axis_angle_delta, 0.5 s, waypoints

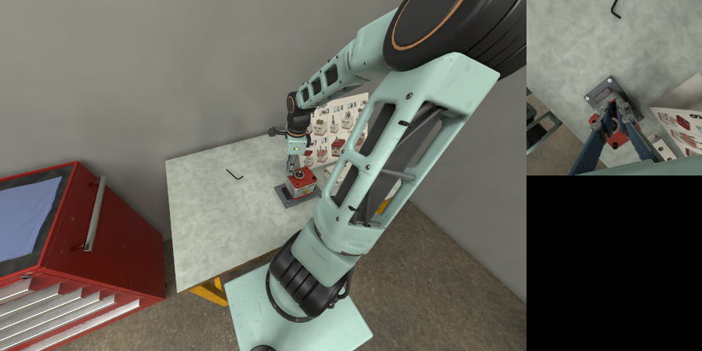R 387 -183 135, 0 0 -100, 92 -40 0, 11. Base. Camera -9 104 662, 59 -25 -76, -39 -92 0

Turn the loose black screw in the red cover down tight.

position: 0.4 -0.4 0.0; rotation: 0.00 0.00 -1.00 54.6; gripper: 0.0
base: 0.0 0.0 0.0
